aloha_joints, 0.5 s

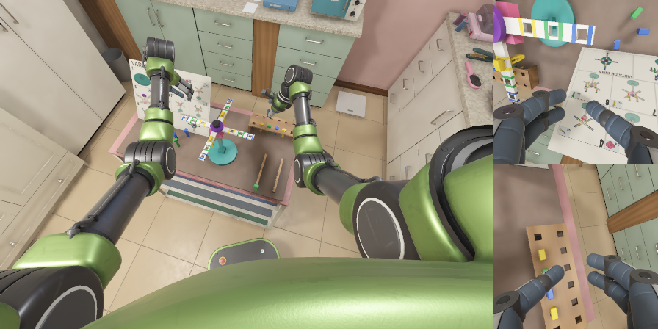R joints 10 29 73 25 -107 21, 708 -265 202, 55 7 -83, 71 -56 43, 26, tips 0 -22 145, 12 21 147, -12 21 147. L joints -10 47 59 -20 -86 -108, 768 98 295, 7 -33 -94, 51 82 -25, 23, tips 0 21 146, 12 -19 147, -12 -19 147. Torso joints 750. Base. Camera 97 -14 934, 43 -10 -90, -22 -98 0
[-0.167, 0.825, 1.032, -0.340, -1.499, -1.882, 0.18, 0.000, 0.021, 0.146, 0.012, -0.019, 0.147, -0.012, -0.019, 0.147, 0.178, 0.510, 1.276, 0.432, -1.869, 0.372, 0.20, 0.000, -0.022, 0.145, 0.012, 0.021, 0.147, -0.012, 0.021, 0.147, 0.750, 0.000, 0.000, 0.000]

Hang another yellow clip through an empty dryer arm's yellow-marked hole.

[-0.154, 0.824, 1.033, -0.328, -1.489, -1.879, 0.18, 0.000, 0.021, 0.146, 0.012, -0.019, 0.147, -0.012, -0.020, 0.147, 0.179, 0.495, 1.237, 0.230, -1.843, -0.110, 0.20, 0.000, -0.022, 0.146, 0.012, 0.021, 0.147, -0.012, 0.021, 0.147, 0.750, 0.000, 0.000, 0.000]
